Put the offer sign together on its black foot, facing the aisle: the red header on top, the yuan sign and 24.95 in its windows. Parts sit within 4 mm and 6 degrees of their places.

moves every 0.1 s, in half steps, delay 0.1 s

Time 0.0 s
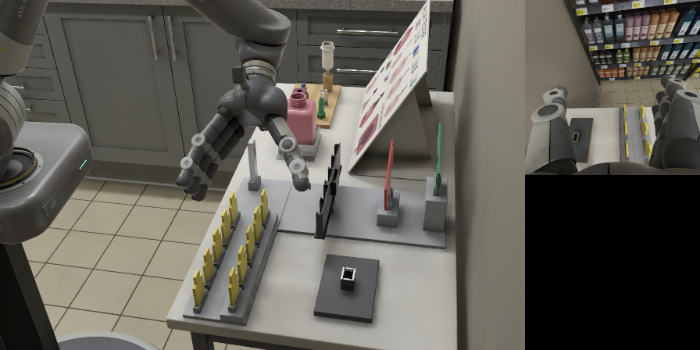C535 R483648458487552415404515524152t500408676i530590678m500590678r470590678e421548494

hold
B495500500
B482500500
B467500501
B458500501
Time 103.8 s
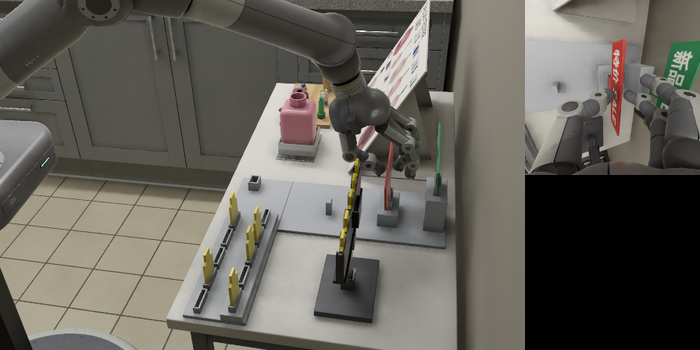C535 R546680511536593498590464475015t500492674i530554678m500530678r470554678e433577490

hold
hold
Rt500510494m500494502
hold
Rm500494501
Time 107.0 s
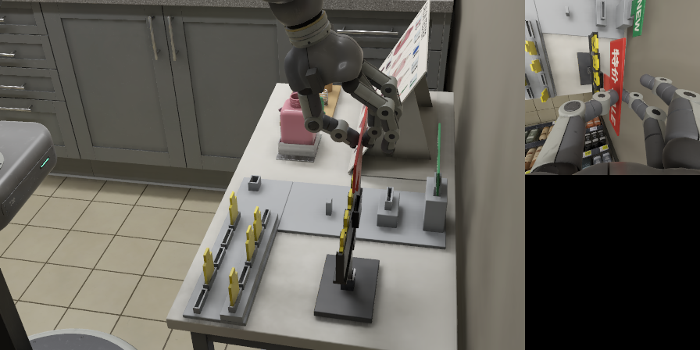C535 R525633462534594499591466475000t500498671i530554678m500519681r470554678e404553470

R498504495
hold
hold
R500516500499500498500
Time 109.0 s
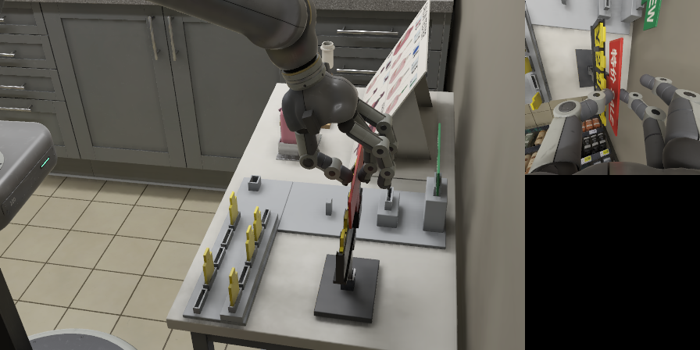C535 R525648460536593498590464476008t500487674i530554678m500518681r470554678e405554468

Rt500489502
Rt500493501
Rt500498501
hold
hold
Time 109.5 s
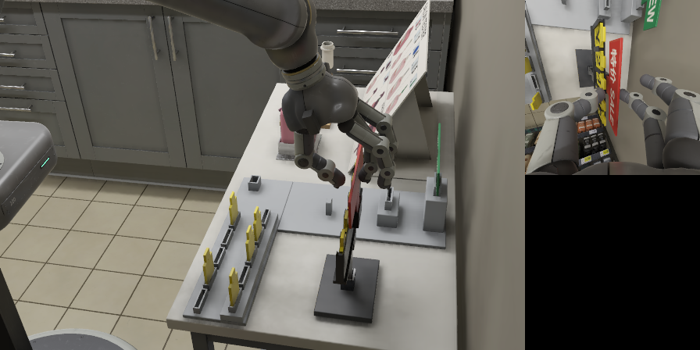C535 R525648460536593498590464476021t500475676i530554678m500519681r470554678e405554468

R504478498t500483500i500486500m500514497r500486500
R504454498t500475500i500494500m500524498r500494500
R488436507t500469499i500505500m500533498r500505500
R462432517t500474499i500514500m500525500r500514500
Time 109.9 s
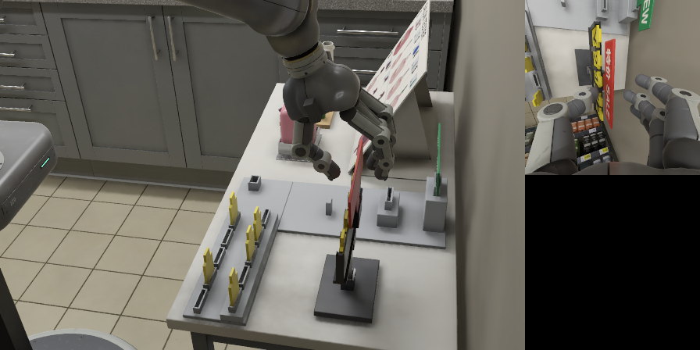C535 R525641460536593498590464476053t500459677i530547678m500535679r470547678e404554469

R436444528m500520499
R419464535
R421476534m500507499
R430480530
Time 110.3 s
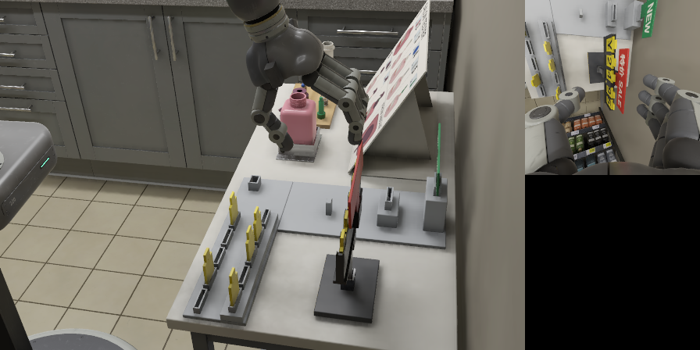C535 R510630467537593498590463476096t500439676i530560678m500558678r470560678e391545475

R442484523
R457488517
R478494510
hold
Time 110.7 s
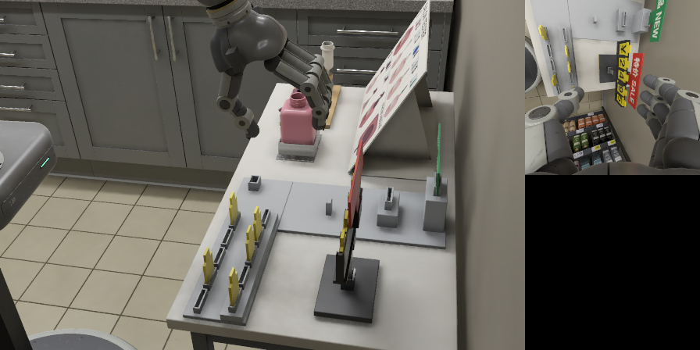C535 R499627471537593498590463476099t500438676i530560678m500560678r470560678e379539482

hold
hold
hold
hold
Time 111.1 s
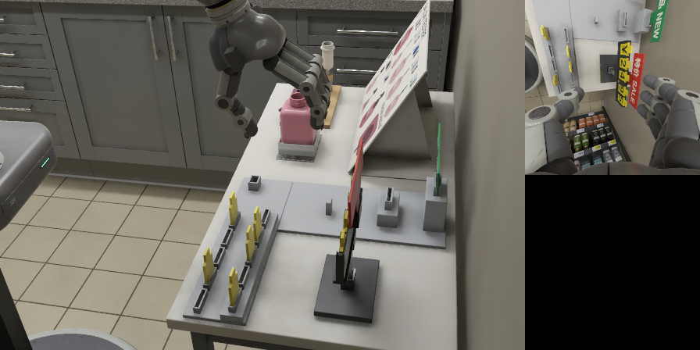C535 R499627471537593498590464476099t500438676i530560678m500560678r470560678e378539482

R500500500
hold
hold
hold
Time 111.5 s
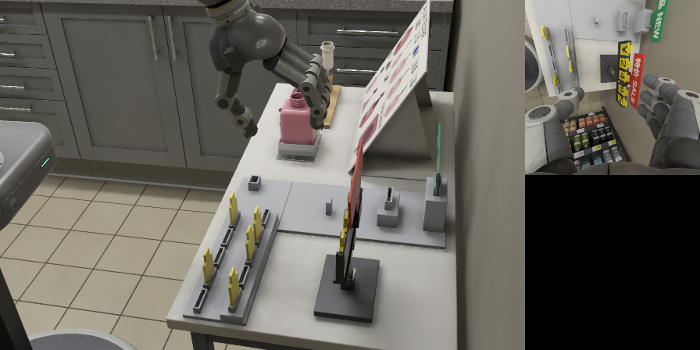C535 R499627471536593498590464476099t500438676i530560678m500560678r470560678e378539482

hold
hold
hold
hold
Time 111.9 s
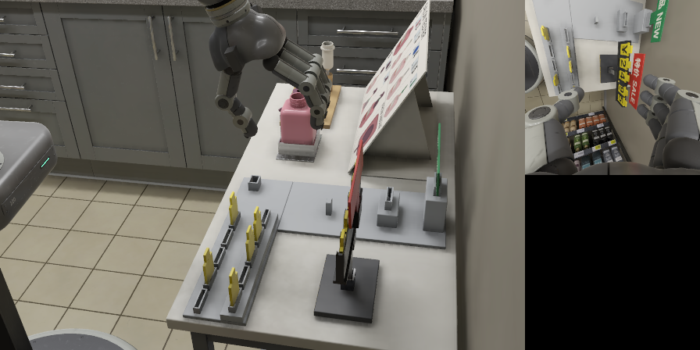C535 R499627471536593498590464476099t500438676i530560678m500560678r470560678e378539482

done
